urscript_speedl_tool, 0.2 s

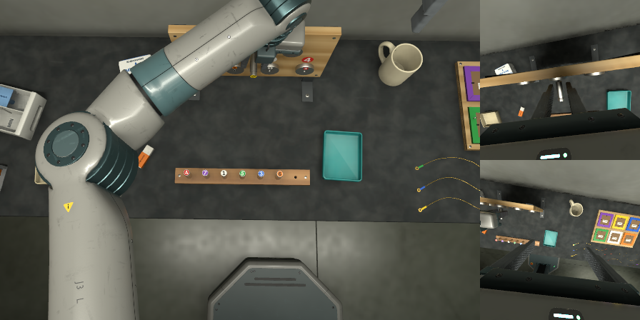R 330 471 300, 0 100 0, 100 0 -1, 128. L 29 705 355, -10 98 14, 99 10 -1, 32. Camera 928, 0 98 20, 100 0 0

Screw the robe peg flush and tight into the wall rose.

speedl(in_tool([-0.003, -0.002, -0.001, 0.00, 0.00, 0.00]), a=5) # right
rq_move(0) # right
speedl(in_tool([-0.004, -0.003, 0.011, 0.02, 0.66, 0.01]), a=5) # left
rq_move(191) # left
